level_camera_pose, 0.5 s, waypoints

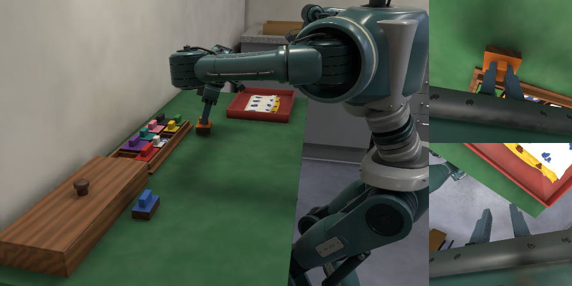R 338 351 1460, 0 100 0, -55 0 83, 31. L -31 443 1217, -25 97 2, -8 0 -100, 15. Base. Camera 490, 0 40 92, 100 0 0
R584588615500600500445500583031 L492611554475597502492500400015 B500500500

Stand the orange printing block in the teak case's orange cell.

R585588615 L487597549475597498508500400000
